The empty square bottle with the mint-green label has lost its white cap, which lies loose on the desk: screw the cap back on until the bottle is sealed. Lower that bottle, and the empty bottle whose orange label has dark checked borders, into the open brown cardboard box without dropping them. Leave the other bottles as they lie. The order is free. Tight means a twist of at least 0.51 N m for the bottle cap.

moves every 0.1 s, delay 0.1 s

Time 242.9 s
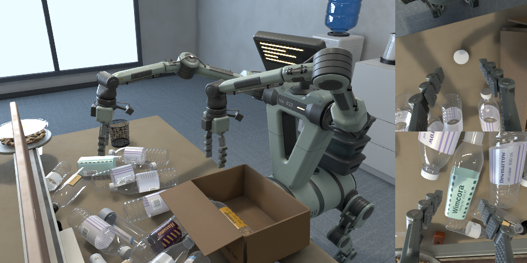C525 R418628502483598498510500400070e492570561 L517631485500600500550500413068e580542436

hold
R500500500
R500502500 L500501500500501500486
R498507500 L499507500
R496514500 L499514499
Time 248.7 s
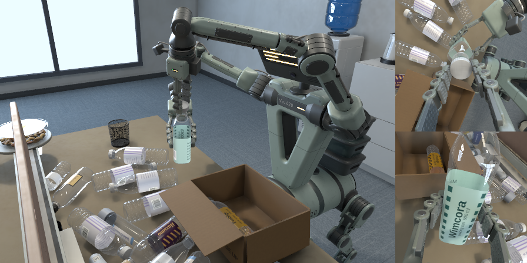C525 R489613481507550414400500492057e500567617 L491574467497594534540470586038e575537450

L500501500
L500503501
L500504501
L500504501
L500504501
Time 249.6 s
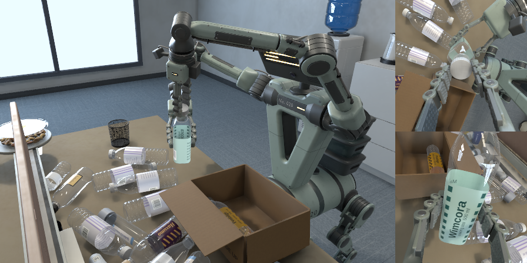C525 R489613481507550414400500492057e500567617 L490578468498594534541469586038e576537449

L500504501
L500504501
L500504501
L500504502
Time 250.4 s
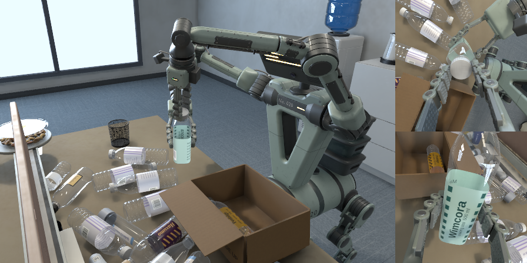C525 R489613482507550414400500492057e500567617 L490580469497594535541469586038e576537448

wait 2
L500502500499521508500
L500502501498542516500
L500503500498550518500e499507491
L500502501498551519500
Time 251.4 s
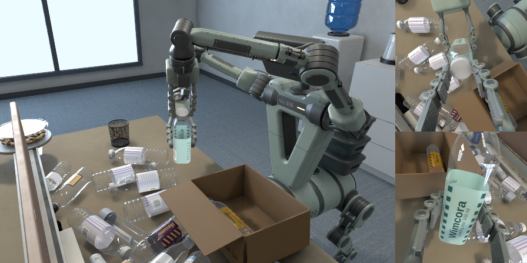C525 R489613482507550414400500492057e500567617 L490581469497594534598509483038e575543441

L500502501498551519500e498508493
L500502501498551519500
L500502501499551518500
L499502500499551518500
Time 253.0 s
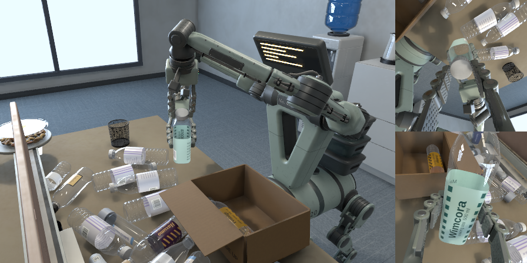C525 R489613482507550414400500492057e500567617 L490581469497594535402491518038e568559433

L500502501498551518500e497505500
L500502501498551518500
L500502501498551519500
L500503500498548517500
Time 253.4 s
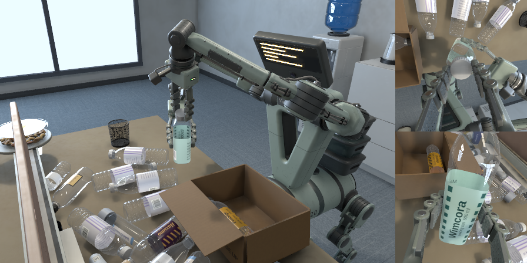C525 R489613482507550414400500492057e500567617 L490581470497594534456468584038e567562432

L500503500499530511500
L500502501499511504500
hold
hold
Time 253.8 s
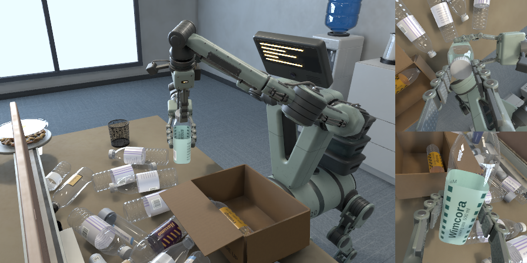C525 R489613482507550414400500492057e500567617 L490581469497594534483466592038e566563432

L500502500500500500510
hold
hold
L499502501
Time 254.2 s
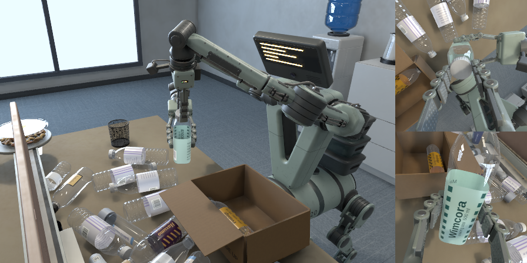C525 R489613481507550414400500492057e500567617 L490581469497594535483465592040e566563432

hold
hold
L500500500500497498500
L500500500500481493500
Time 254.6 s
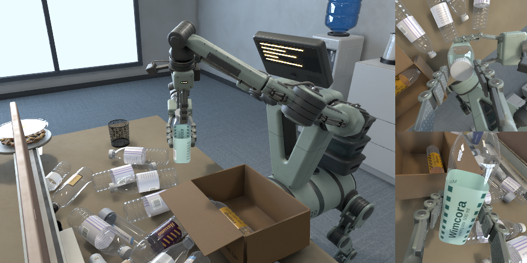C525 R489613481507550414400500492057e500567617 L490582470498594534481466592049e566563433

L500499500501463487500
L501499500502455484500
L500500500502454483500e504492501
L499500500502454483500
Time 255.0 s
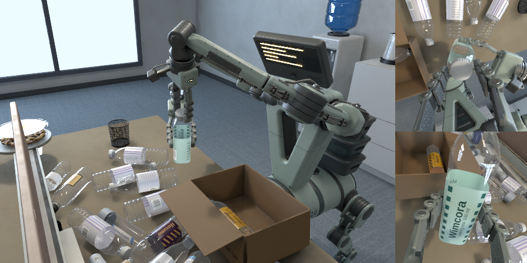C525 R489613482507550414400500492057e500567617 L490582470498594534425476561049e567561433

L500499500502455483500
L500500500502455483500
L500501500501454484500
L500500500501454484500e506490501
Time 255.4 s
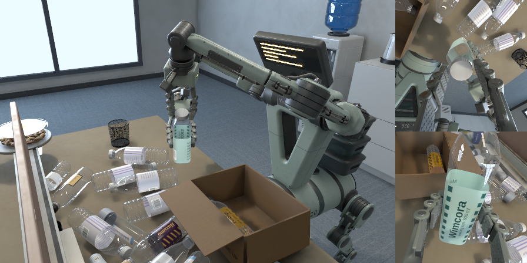C525 R489613482507550414400500492057e500567617 L490582470497594535400498497049e568558433

L500500499502454483500
L500499500502454483500
L500500500501458485500
L500500500501474491500
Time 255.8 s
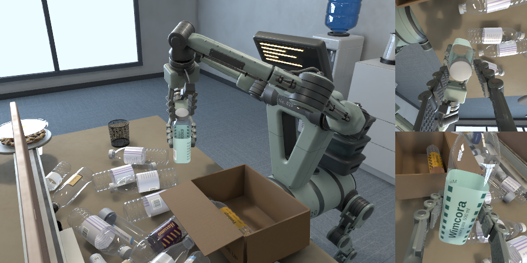C525 R489613482507550414400500492057e500567617 L490582470497594535422520441049e570555434

hold
L500500500500499499500
hold
hold
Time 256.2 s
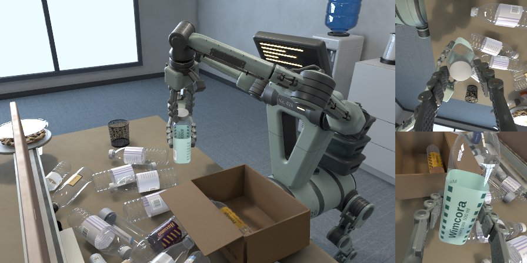C525 R489613482507550414400500492057e500567617 L490582470497594535433524430049e570554434

L500500500500500500478
hold
L500500500
hold
hold
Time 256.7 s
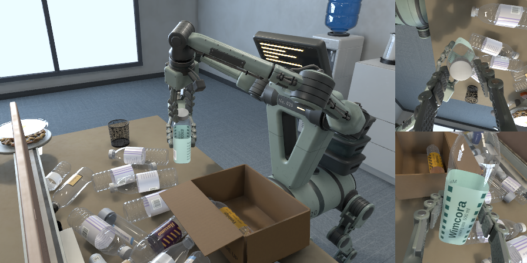C525 R489613482507550414400500492057e500567617 L490582470497594535433524430041e570554434

hold
hold
hold
L500500500500503502500
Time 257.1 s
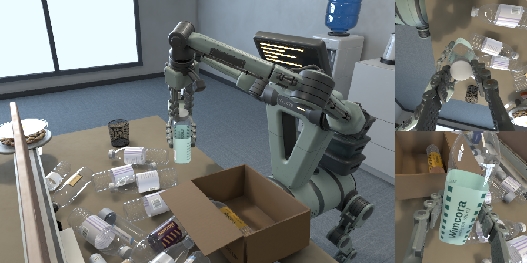C525 R489613482507550414400500492057e500567617 L490582470497594535433524430038e570554434

L500500500499520508500
L500500500499537514500
L500501500499545516500e497506498
L500501500499546517500
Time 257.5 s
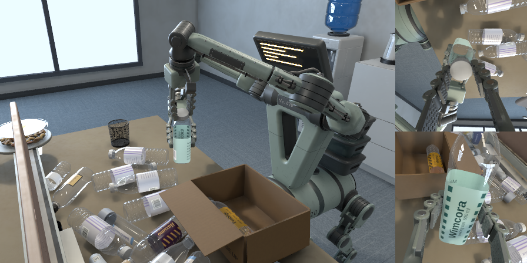C525 R489613482507550414400500492057e500567617 L490582470497594535403506477038e569556433

L500500500499547518500
L500500500498547518500
L500500500498546517500
L500500500499545517500
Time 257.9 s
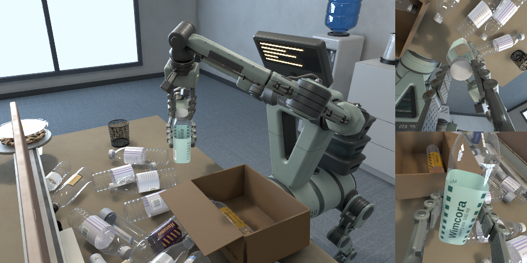C525 R489613482507550414400500492057e500567617 L490582470497594535413481545038e568560432

L500501500499541515500
L500500500499535513500e498503500
L500500501499529511500
L500500501499525509500
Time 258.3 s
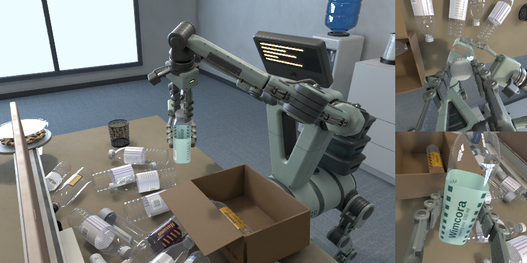C525 R489613482506550414400499492057e500566617 L490582470497594535446469578038e567562432

R501500500499499499500 L500500500500521507500
L500500500500517506500
L500500500500511504500
R501500500500497499500
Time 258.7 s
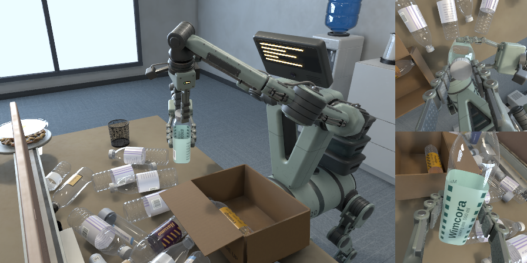C525 R489613482505550413400499494057e500566617 L490582470497594535467466588038e566563432

R501500500500496498500
R501500500500496498500
R500500500500498499500 L500500500500500500500
hold
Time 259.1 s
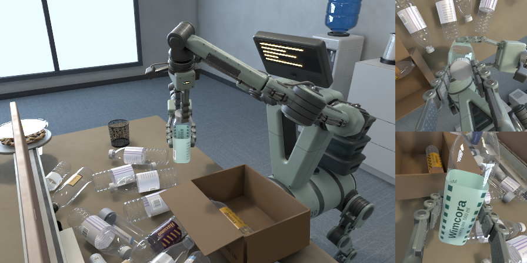C525 R489613482507550413400500492057e500567617 L490582470497594535465466588038e566563432

hold
hold
R500500500500500500500
L500500500500503501500
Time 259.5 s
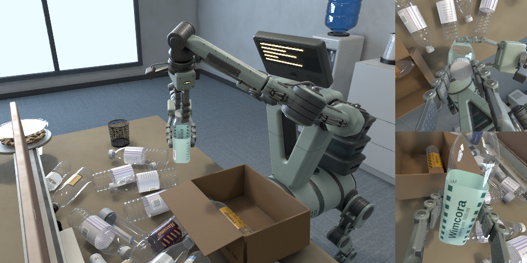C525 R489613482506550413400499493057e500567617 L490582470497594535466466588038e566563432

L500500500500507502500
L500500500500510504500
L501500500499513505500
L501500500499513505500
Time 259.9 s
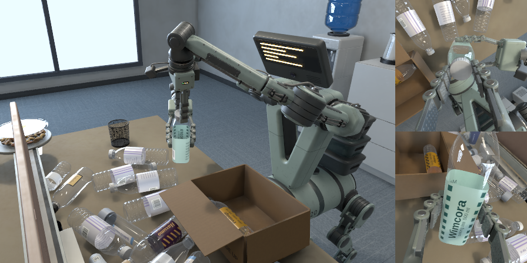C525 R489613482504550413400498494057e501565617 L490582469497594535478465591039e566564432

hold
L500500500500504501500
hold
hold
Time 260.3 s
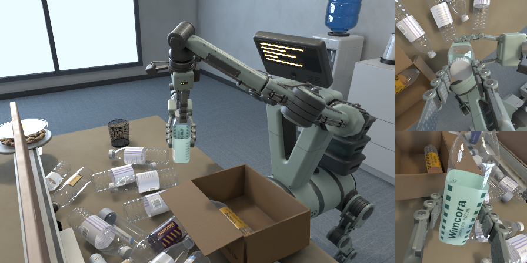C525 R489613482505550413400499494057e500566617 L490582469497594535482465592038e565564432

L500500500500509503500
L500500500499516506500
L501500500499518507500
L501500500499518507500
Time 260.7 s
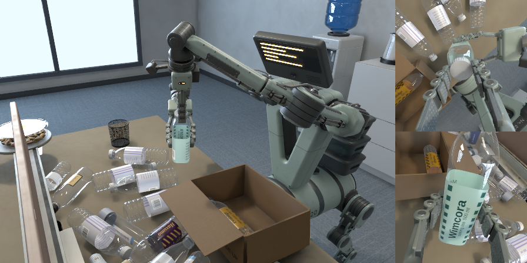C525 R489613482504549413400499495057e501565617 L490582470497594535498465594038e565565432

L500500500500513504500
hold
R502500500500496498500
R502500500500495498500
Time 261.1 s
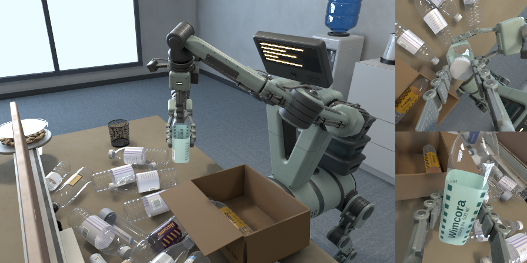C525 R489613482504550413400499495057e501565617 L490582469498594535507465593038e565565432

hold
hold
L501500500500504502524
hold
